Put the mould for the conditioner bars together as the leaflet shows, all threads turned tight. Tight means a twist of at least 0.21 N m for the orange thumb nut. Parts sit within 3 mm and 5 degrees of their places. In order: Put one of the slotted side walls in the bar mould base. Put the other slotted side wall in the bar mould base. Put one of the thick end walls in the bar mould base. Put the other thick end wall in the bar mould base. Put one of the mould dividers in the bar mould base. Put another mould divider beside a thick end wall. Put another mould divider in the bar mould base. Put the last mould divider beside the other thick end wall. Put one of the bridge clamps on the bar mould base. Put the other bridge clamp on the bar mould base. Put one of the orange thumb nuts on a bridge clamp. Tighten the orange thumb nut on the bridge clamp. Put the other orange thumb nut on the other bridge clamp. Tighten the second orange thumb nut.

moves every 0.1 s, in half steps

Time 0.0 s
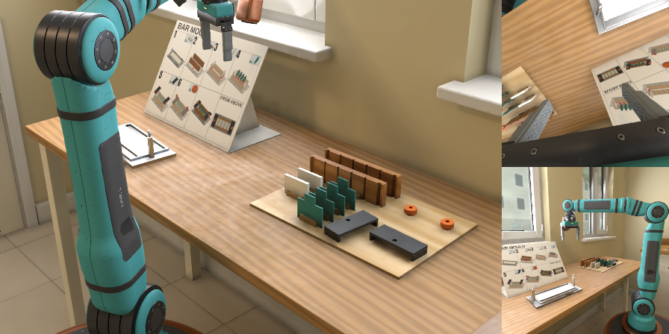C526 R476628663500600500454500589110

R499498497
E505509
E517529
E529549
E532555
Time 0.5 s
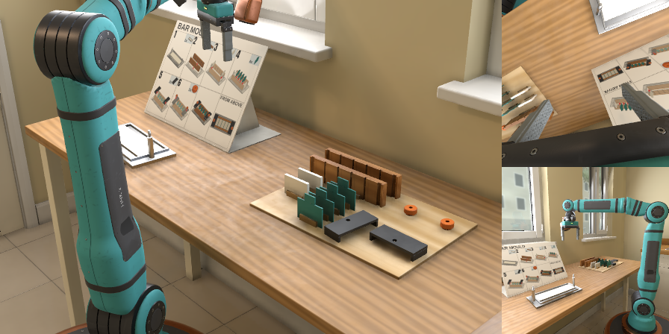C526 R477628664500600500454500589110

E523540
hold
hold
hold
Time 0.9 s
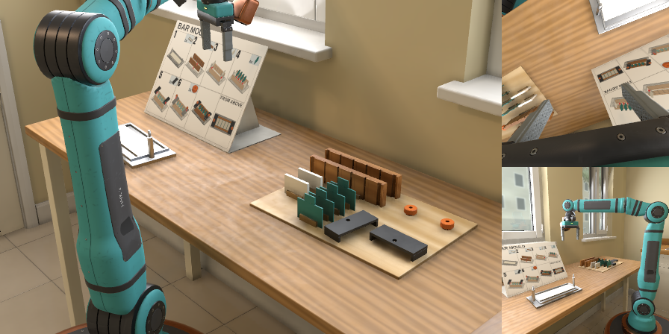C526 R476628664500600500454500589110

hold
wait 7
R498494495
hold
hold
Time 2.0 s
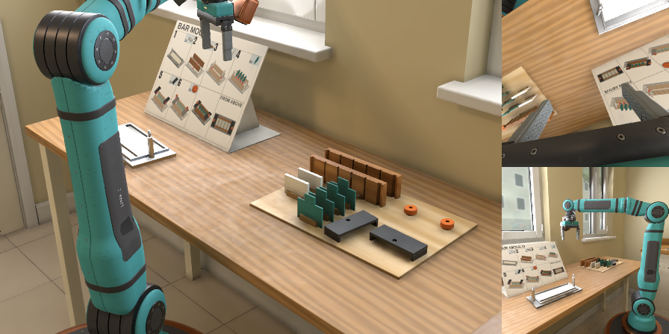C526 R476627663500600500454500589110

hold
hold
R512504490502506496460
R528512481505514491460
R550524465508526484460
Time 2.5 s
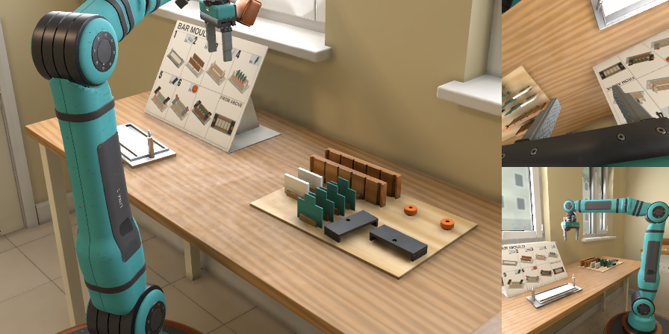C526 R479629662503600501458500591072

R566530454509534478460
R578536446509540475474
R583538443508542473500
R587538440506544473500
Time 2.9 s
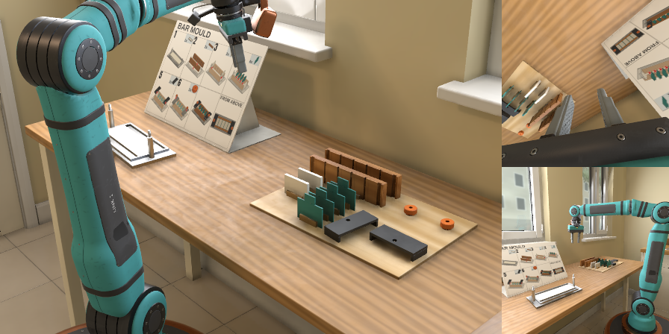C526 R493635653517598504481499598038

R586538440503544470500
R587538441501544470500
R586538440499542470500
R586538438497542470500
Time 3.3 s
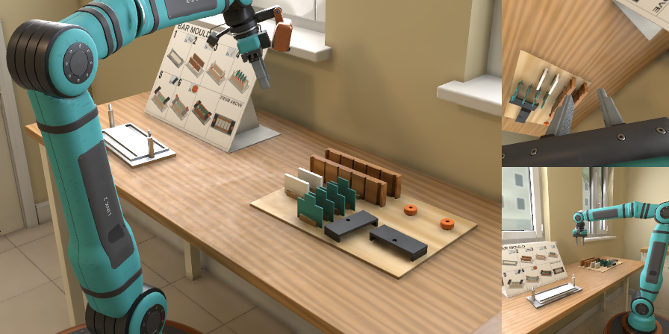C526 R508642643534594498507500600038

R584538437495544470500
R584538435495544470500
R582538435493544471500
R583536435491544469500
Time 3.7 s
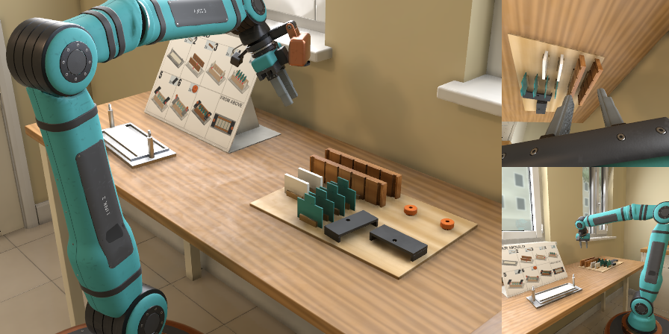C526 R523649632547587484532499595038

R583538435487544471500
R582538434486544473500
R580542435484544474500
R578552435482544476500
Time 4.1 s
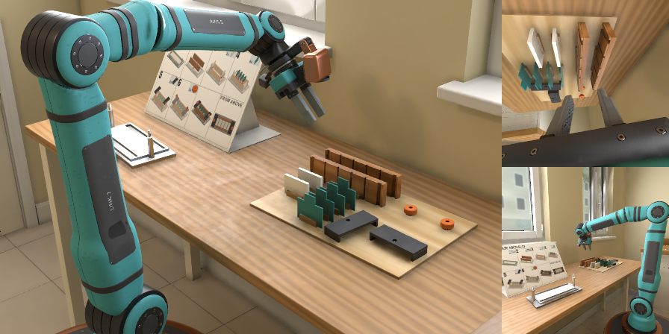C526 R537657621553577464556500583038

R575564436482542476500
R566578445483536480500
R551586455486528486500
R531578471490518490500
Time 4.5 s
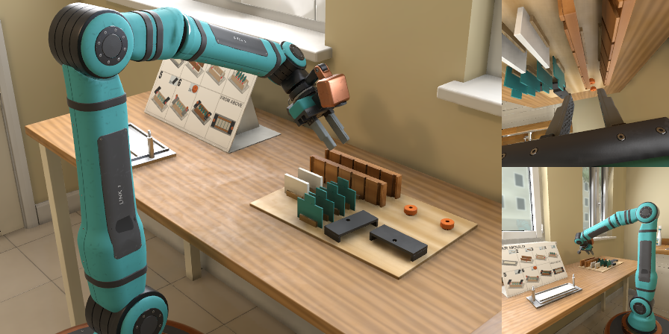C526 R548670612551567447572500570038

R514562483494510494500
R504536493
hold
hold
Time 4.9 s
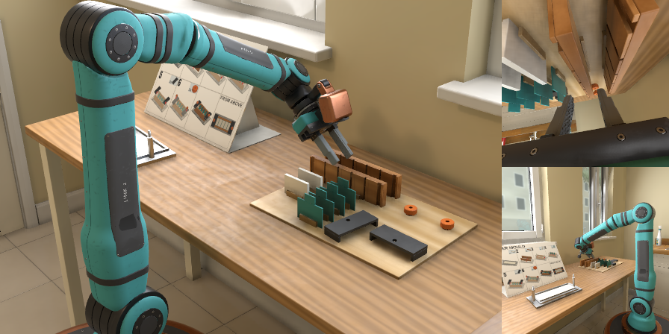C526 R549677611551566444574500567038

hold
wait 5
R504514490
R509532484
R515544478
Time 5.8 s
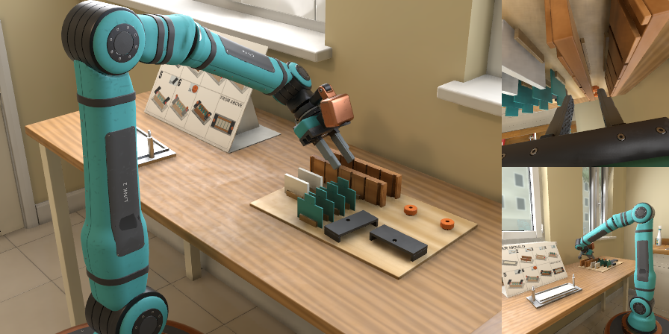C526 R551680609551566444574500568038

R513544480
R508528485
hold
hold
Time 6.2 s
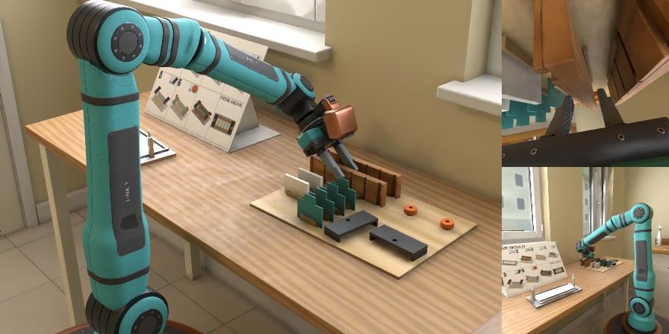C526 R552685607551566444574500567038

R500498497500500500462
hold
hold
hold
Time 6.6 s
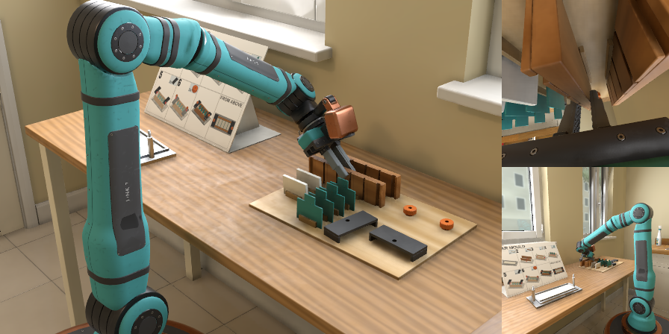C526 R552685607551566445574500568016

hold
R499498499
hold
hold
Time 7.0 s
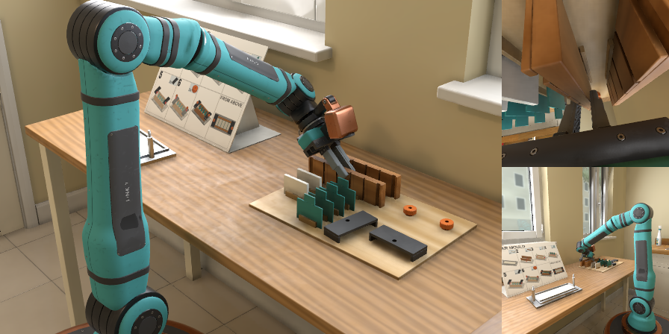C526 R552685607551566445574500568016

hold
hold
hold
hold
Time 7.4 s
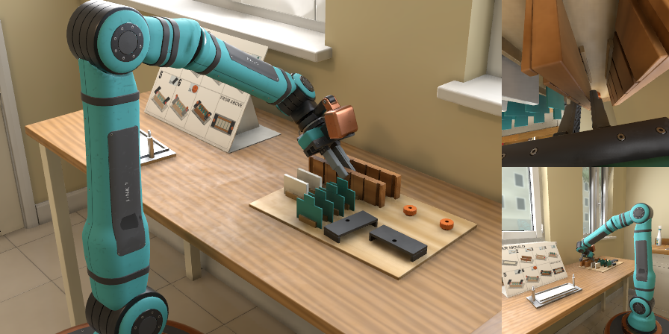C526 R552685607551566445574500568016

hold
hold
R499470499
R496438499
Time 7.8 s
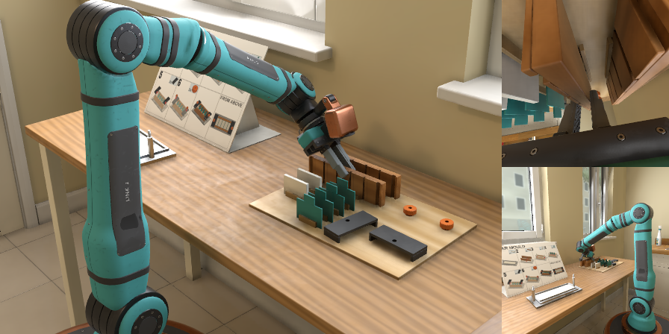C526 R552683607551566444574500568016

R490404502500496500500
R482388508500490500500
R463392520500476500500
R441404532500462500500
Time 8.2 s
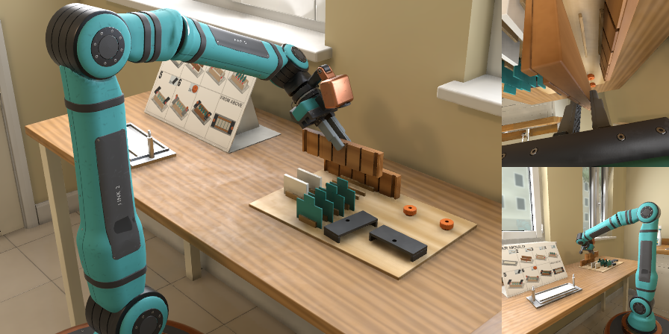C526 R548666609555566449568500574016

R425432543500452500500
R417458548498448501500
R415482550498446501500
R412494552499446503500
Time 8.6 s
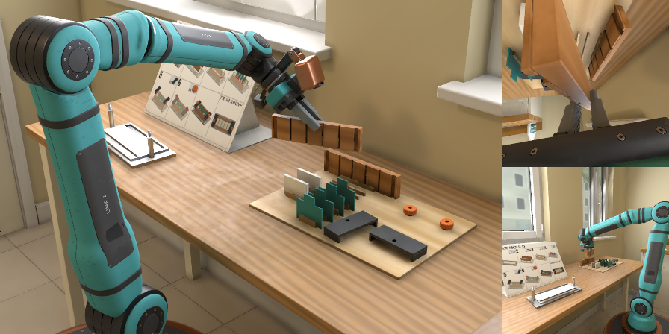C526 R534658618568565467542502591016

R409500551501444502500
R409500553501444502500
R410500552501444502500
R409500552498446502500
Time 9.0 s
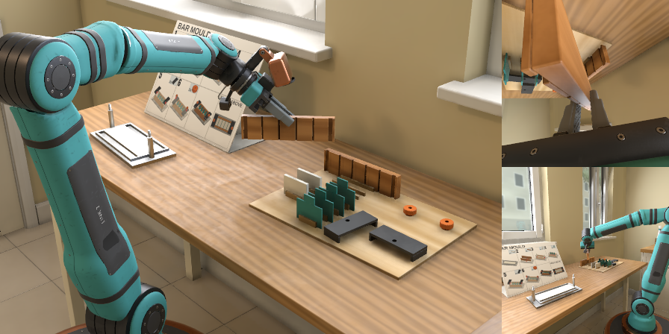C526 R519658627575566491510502599016

R408500552498446502500
R407500552498444502500
R405498554500444502500
R404500553500444500500
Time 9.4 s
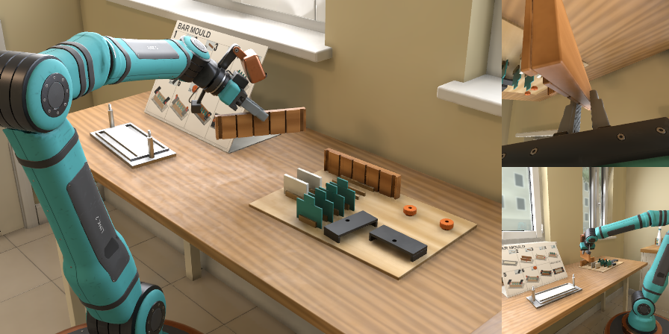C526 R503658636573566514477504597016

R404500553500444500500
R403500552500444500500
R402500552499444502500
R400498553499444502500
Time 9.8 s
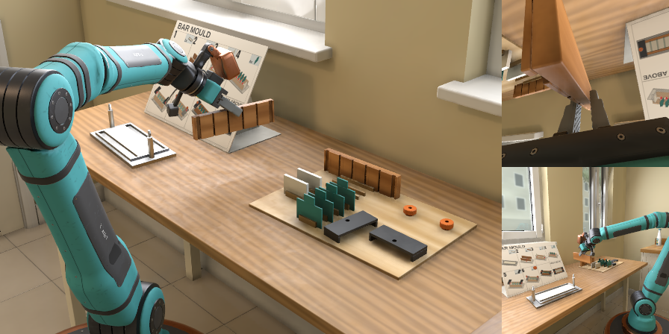C526 R486658645565566537447505585016

R401500552499444502500
R399500552500444500500
R400500550500444500500
R399500550499444499500
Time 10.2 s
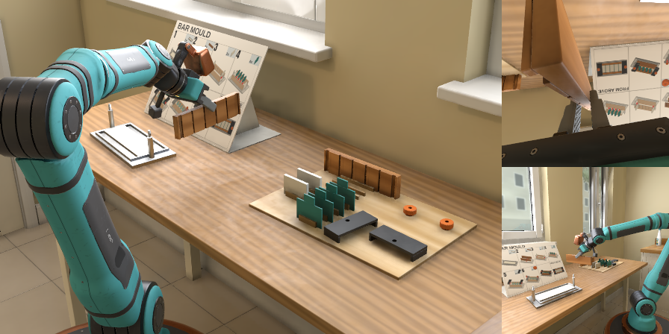C526 R469658654550566555422506563016

R399498549497444500500
R397498549497444500500
R396498548500444500500
R397500548500444500500
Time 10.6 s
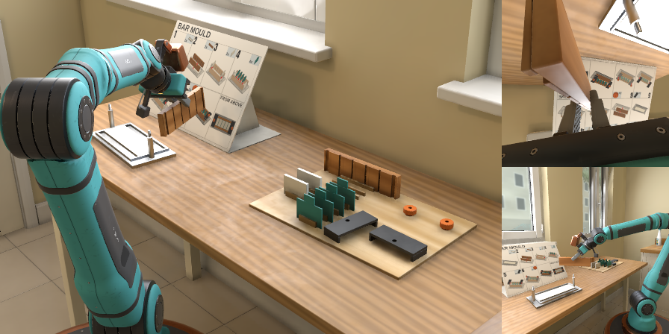C526 R452658662530567568406508534016

R396500547500444500500
R397500547500444500500
R396500546500444500500
R395500545500444500500
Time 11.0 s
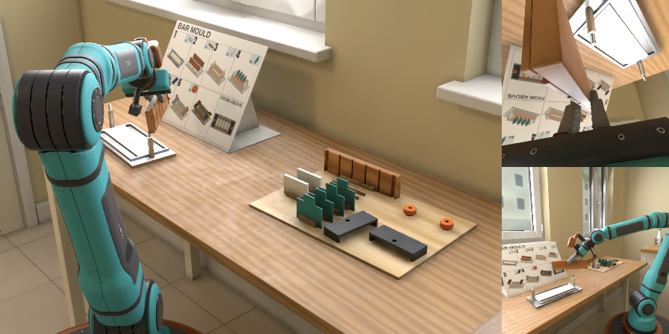C526 R434658670507567574400509501016

R396500544500444500500
R397500543500444500500
R397508543500444500500
R396520541500446500500
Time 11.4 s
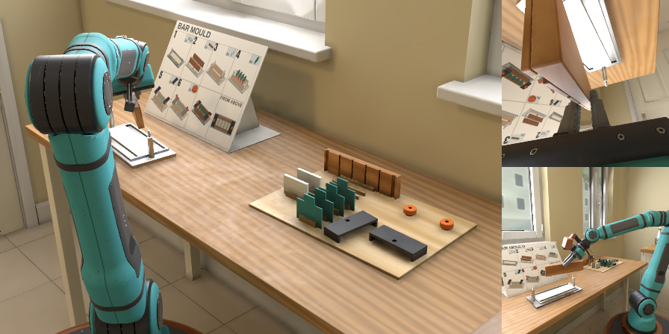C526 R416659678483568572406510469016

R402546539500448500500
R413572533500454500500
R438590524502466501500
R463590514502480501500
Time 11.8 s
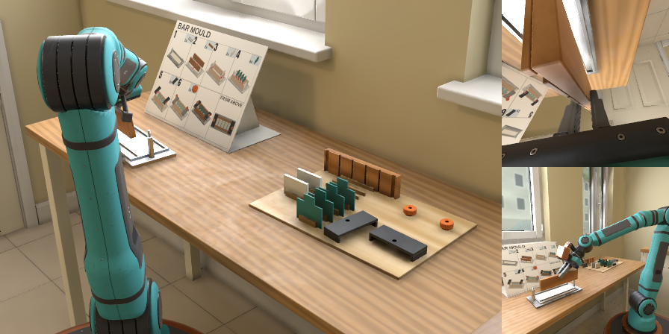C526 R403671684466567566417511446016

R486572503
R496548499
R499524497
hold
